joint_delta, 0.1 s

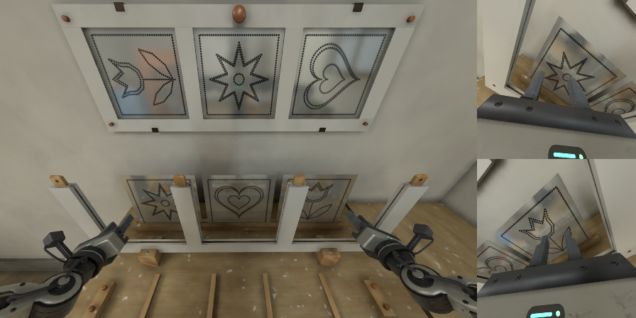R joints 40 81 -88 115 -47 -49 -29, 465 -374 953, 97 -4 -24, -13 -92 -38, 31. L joints 42 80 -92 122 -40 -59 -38, 444 365 953, 95 14 -26, 23 -91 34, 47. Torso joints 483. Base. Head 0 32. Camera 130 0 1379, 85 0 -52, 0 -100 0

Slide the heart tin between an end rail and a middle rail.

R539480524522668538431500 L543472534527674509428500 B500500500
